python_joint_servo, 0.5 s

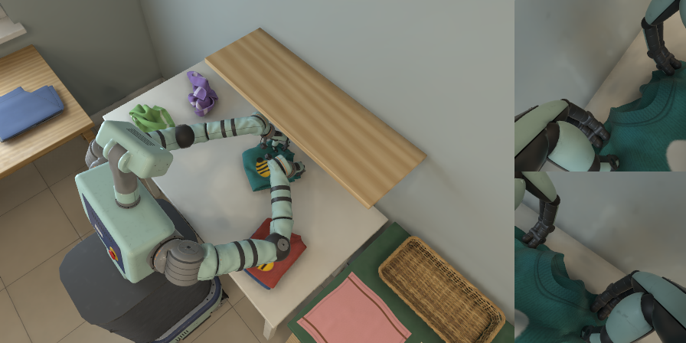R joints 70 38 -48 84 61 -92 96, 664 -127 18, 3 12 -99, 97 -24 0, 18, tips 13 24 104, 18 54 106, 3 54 105. L joints 78 14 -33 50 61 -73 37, 706 -1 16, -5 -10 -99, -93 37 1, 19, tips 12 -23 104, 18 -55 105, 4 -55 105. Torso joints 153. Base. Camera 66 -590 1276, 34 39 -86, 76 -65 0
right.servo_j([1.221, 0.664, -0.835, 1.471, 1.057, -1.602, 1.679])
right.gripper.move(0.018)
right.move_thumb(0.013, 0.024, 0.104)
right.move_index(0.018, 0.054, 0.106)
right.move_middle(0.003, 0.054, 0.105)
left.servo_j([1.365, 0.245, -0.573, 0.870, 1.057, -1.271, 0.647])
left.gripper.move(0.019)
left.move_thumb(0.012, -0.023, 0.104)
left.move_index(0.018, -0.055, 0.105)
left.move_middle(0.004, -0.055, 0.105)
torso.move(0.153)
base.move(0.000, 0.000, 0.000)

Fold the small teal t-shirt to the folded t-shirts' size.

right.servo_j([1.213, 0.664, -0.838, 1.483, 1.049, -1.606, 1.691])
right.gripper.move(0.000)
right.move_thumb(0.013, 0.031, 0.104)
right.move_index(0.018, 0.042, 0.105)
right.move_middle(0.003, 0.043, 0.106)
left.servo_j([1.345, 0.254, -0.575, 0.902, 1.051, -1.278, 0.661])
left.gripper.move(0.000)
left.move_thumb(0.012, -0.031, 0.104)
left.move_index(0.018, -0.046, 0.106)
left.move_middle(0.004, -0.046, 0.105)
